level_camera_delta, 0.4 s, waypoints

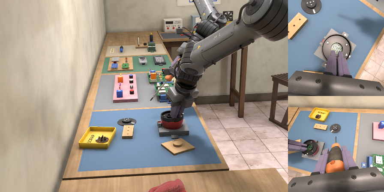R 103 372 1322, -65 71 -27, -38 1 92, 33. L 93 475 1139, -20 89 41, 90 0 45, 7. Base. Camera 544, -1 33 94, 100 4 0

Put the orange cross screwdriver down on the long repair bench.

R500500500500500500487 L500493500500500500499 B500500500
